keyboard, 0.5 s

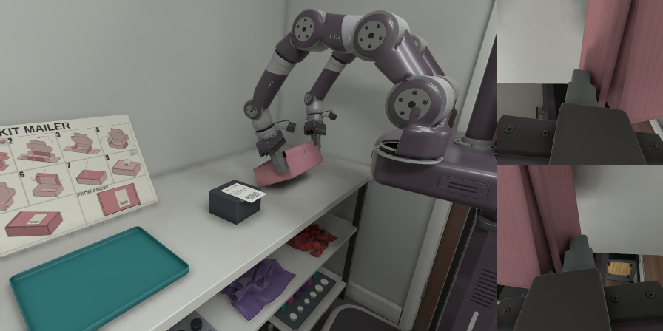R 291 318 1078, 6 91 -41, 68 26 68, 0. L 123 319 871, 43 90 1, 54 -27 80, 0. Base. Camera 423, 1 34 94, 100 -4 0

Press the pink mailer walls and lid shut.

R> a3 f34 w1 i11 j14 L> a1 f34 w3 i12 j14
